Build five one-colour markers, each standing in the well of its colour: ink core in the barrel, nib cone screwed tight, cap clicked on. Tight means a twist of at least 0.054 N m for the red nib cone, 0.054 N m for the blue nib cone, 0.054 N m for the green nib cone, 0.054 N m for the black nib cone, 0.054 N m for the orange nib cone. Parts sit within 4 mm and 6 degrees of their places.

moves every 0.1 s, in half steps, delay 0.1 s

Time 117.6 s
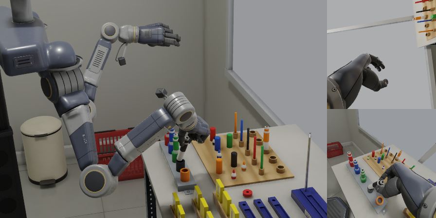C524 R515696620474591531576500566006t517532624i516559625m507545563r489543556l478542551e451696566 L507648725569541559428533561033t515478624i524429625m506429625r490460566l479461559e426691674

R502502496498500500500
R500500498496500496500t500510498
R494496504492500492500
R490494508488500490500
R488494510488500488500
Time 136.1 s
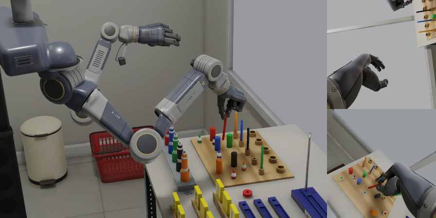C524 R547685648489598516585501553000t515534625i517551625m506545564r490542556l478541551e484679582 L507648725569541559428533561033t515478624i524429625m506429625r490460566l479461559e426691674

R403470541516488516500
R403470541516488516500
R405474541516488516500
R409478539516488516500e488518510
R427488532512490512500
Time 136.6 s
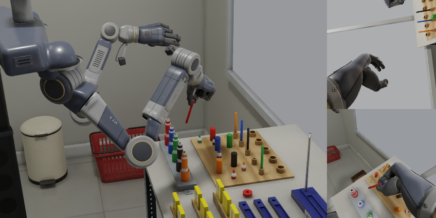C524 R521677659474592529578502563000t515534625i517551625m506545563r490543556l478542551e480685585 L507648725569541559428533561033t515478624i524429625m506429625r490460566l479461559e426692674

R451500521508494508500t503514495i501494497
R472502513504496506500
R488500504
R496500502
hold
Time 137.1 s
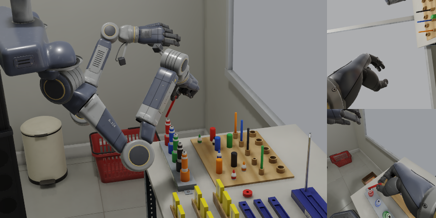C524 R508676665466588534574503567000t515534625i517551625m506545563r490543556l478542551e477689587 L507648725569541559428533561033t515478624i524429625m506429625r490460566l479461559e426692674

hold
R498498500
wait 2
R498500498502500500500
R498504494506502500500
R496508492510504498500
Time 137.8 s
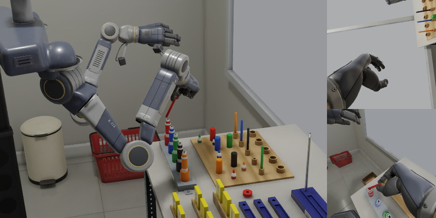C524 R509676664466587535574502567000t515534625i517551625m506545563r490543556l478542551e477689586 L507648725569541559428533561033t515478624i524429625m506429625r490460566l479461559e426692674

R498508492
R502504494502502500500
R504502496
R504504496498500498500
R498500500494500496500
